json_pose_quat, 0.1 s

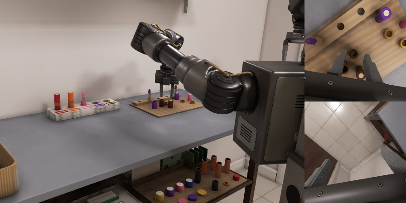R 571 -312 263, 0 0 -100, 0 100 0, 110. L 666 281 60, 28 -9 -96, -31 -95 0, 38. Base. Camera -761 623 460, 94 -18 -29, -17 -98 5
{"right": {"position": [0.571, -0.312, 0.263], "rotation": [0.000, 0.000, -1.000, 0.000], "gripper": 0.110}, "left": {"position": [0.666, 0.281, 0.060], "rotation": [0.023, 0.977, -0.154, 0.147], "gripper": 0.038}, "base": [0.000, 0.000, 0.000]}

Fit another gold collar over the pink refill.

{"right": {"position": [0.572, -0.311, 0.263]}, "left": {"position": [0.666, 0.281, 0.035]}}
